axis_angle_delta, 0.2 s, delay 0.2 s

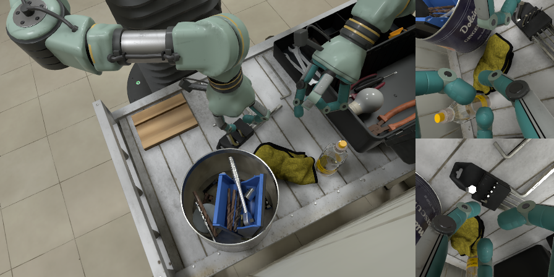R 582 -14 86, 5 8 -100, -28 96 7, 25, tips 0 -15 152, 20 12 123, -20 12 122. L 651 95 137, 20 -70 -69, -98 -10 -18, 9, tips 0 0 147, 16 -10 108, -16 -10 108. Base. Camera 858 -147 643, -43 9 -90, 44 89 -12

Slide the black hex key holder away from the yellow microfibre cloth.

right position: 0.0 0.0 0.0; rotation: 0.74 -0.57 -0.35 0.1; gripper: 14.2; thumb: 0.0 -6.7 -0.5; index: 5.0 2.9 2.4; middle: -5.0 2.9 2.4
left rotation: -0.93 0.22 0.29 0.1; gripper: 1.0; thumb: 0.0 0.0 0.1; index: 0.0 -0.1 0.0; middle: 0.0 0.0 0.0
base: 0.0 0.0 0.0
